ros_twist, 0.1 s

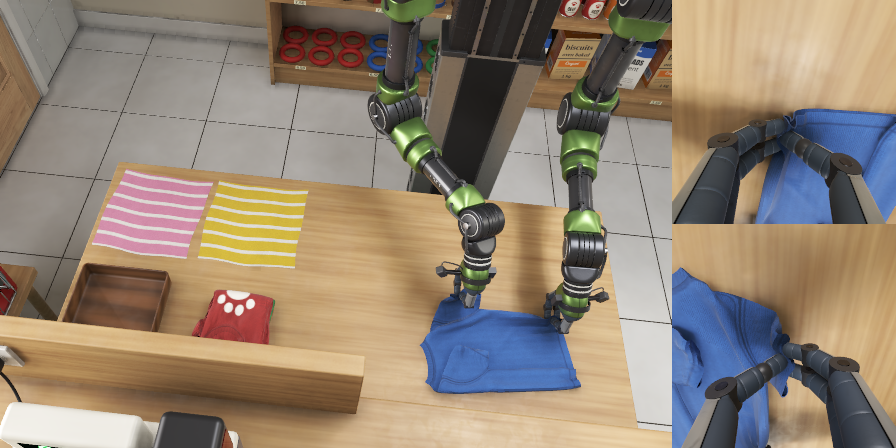R 410 -8 59, -8 -1 -100, -99 -14 8, 0, tips 0 -5 141, 12 7 145, -12 6 144. L 433 215 32, -7 -1 -100, 99 15 -7, 0, tips 0 5 141, 12 -8 144, -12 -8 145. Base. Camera 1120 -280 1356, -56 -3 -83, -11 99 4

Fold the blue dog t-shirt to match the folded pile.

right_twist: {linear: {x: 0.063, y: 0.004, z: 0.050}, angular: {x: 0.01, y: 0.25, z: -0.01}}
right_gripper: {position: 0.000}
right_thumb: {thumb_x: 0.000, thumb_y: 0.000, thumb_z: 0.000}
right_index: {index_x: 0.000, index_y: 0.000, index_z: 0.000}
right_middle: {middle_x: 0.000, middle_y: 0.000, middle_z: 0.000}
left_twist: {linear: {x: 0.004, y: 0.004, z: 0.016}, angular: {x: 0.04, y: 0.17, z: 0.00}}
left_gripper: {position: 0.000}
left_thumb: {thumb_x: 0.000, thumb_y: 0.000, thumb_z: 0.000}
left_index: {index_x: 0.000, index_y: 0.000, index_z: 0.000}
left_middle: {middle_x: 0.000, middle_y: 0.000, middle_z: 0.000}
cmd_vel: {linear: {x: 0.000, y: 0.000}, angular: {z: 0.00}}
